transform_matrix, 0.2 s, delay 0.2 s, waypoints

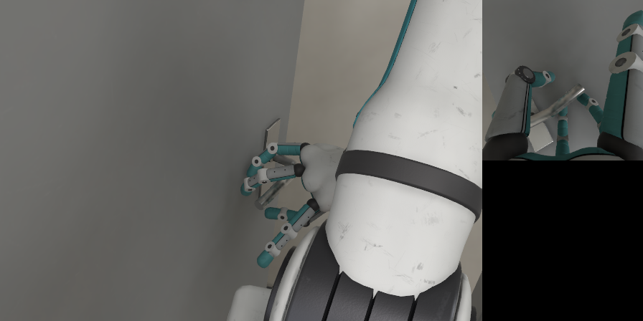R 180 -435 1010, 82 -5 -57, 57 -6 82, 52, tips 0 -34 147, 112 -36 130, 20 27 146, -20 28 147, -112 -37 130. Camera 113 273 1621, 11 -78 -61, -98 -19 6
matrix: 0.072 0.568 0.820 0.180 0.997 -0.057 -0.048 -0.435 0.019 0.821 -0.570 1.010; gripper: 0.052; thumb: 0.000 -0.034 0.147; index: 0.112 -0.036 0.130; middle: 0.020 0.027 0.146; ring: -0.020 0.028 0.147; little: -0.112 -0.037 0.130

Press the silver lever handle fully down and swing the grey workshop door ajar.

matrix: 0.051 0.650 0.758 0.149 0.999 -0.047 -0.027 -0.433 0.018 0.759 -0.651 1.036; gripper: 0.071; thumb: 0.000 -0.045 0.147; index: 0.113 -0.037 0.129; middle: 0.026 0.036 0.146; ring: -0.027 0.036 0.147; little: -0.113 -0.037 0.129
